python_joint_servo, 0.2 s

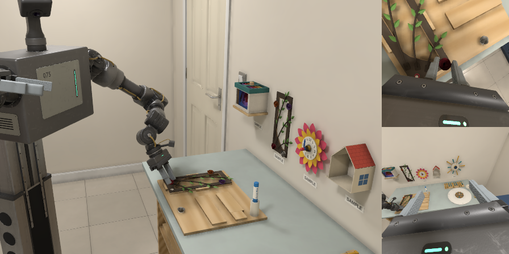R joints 0 74 61 136 -66 13 -76, 420 -403 605, 84 51 -19, 54 -83 15, 110. L joints 36 49 -70 124 -56 -66 -54, 428 253 72, 53 -4 -85, -8 -100 0, 30. Torso joints 868. Base. Camera 951 -980 770, -31 89 -33, 94 33 0
right.servo_j([0.008, 1.296, 1.066, 2.366, -1.149, 0.228, -1.327])
right.gripper.move(0.110)
left.servo_j([0.626, 0.849, -1.220, 2.170, -0.972, -1.158, -0.935])
left.gripper.move(0.030)
torso.move(0.868)
base.move(0.000, 0.000, 0.000)

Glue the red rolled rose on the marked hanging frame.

right.servo_j([0.007, 1.296, 1.066, 2.365, -1.149, 0.227, -1.328])
left.servo_j([0.500, 1.013, -1.202, 2.225, -0.628, -1.112, -1.249])
